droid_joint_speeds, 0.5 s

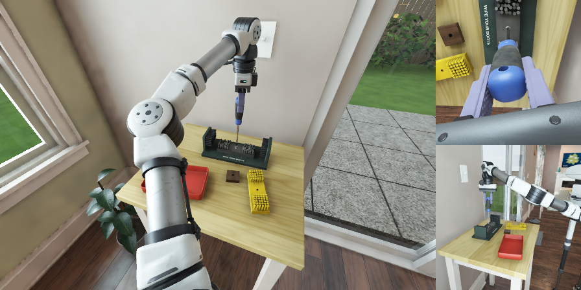R joints -9 110 76 61 78 110 53, 790 -240 222, 0 -1 -100, 94 -33 1, 32. Torso joints 499. Base. Head -14 38. Camera 253 -21 503, 76 -19 -62, -25 -97 0

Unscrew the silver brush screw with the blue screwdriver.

[-0.02, -0.01, -0.01, 0.03, 0.00, 0.00, 2.18, 0.80, 0.002, 0.000, 0.000, 0.000, 0.00, 0.00]
